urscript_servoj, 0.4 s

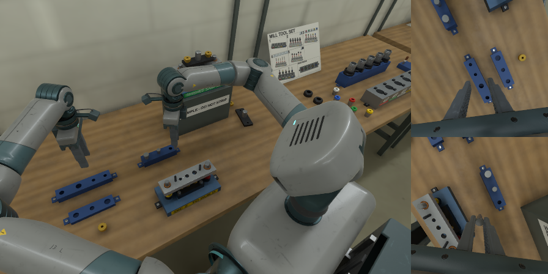R joints 92 26 -79 107 -86 100 -142, 556 -73 170, 1 0 -100, 69 -72 1, 19. L joints 100 35 -92 85 97 -95 -69, 680 219 178, 0 0 -100, -87 49 0, 41. Torso joints 692. Base. Camera 29 303 862, 48 -49 -72, -68 -73 5
servoj([1.6073, 0.4472, -1.3855, 1.8675, -1.4943, 1.7534, -2.4729]) # right
rq_move(218) # right
servoj([1.7405, 0.6048, -1.5984, 1.4830, 1.7004, -1.6513, -1.2034]) # left
rq_move(174) # left
set_torso([0.692])
set_base([0.000, 0.000, 0.0000])

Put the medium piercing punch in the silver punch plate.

servoj([1.6660, 0.3927, -1.4261, 2.1208, -1.4035, 1.6789, -2.1584]) # right
rq_move(255) # right
servoj([1.7366, 0.6046, -1.6000, 1.4833, 1.6974, -1.6473, -1.2034]) # left
set_torso([0.694])
set_base([0.000, 0.000, -0.0003])
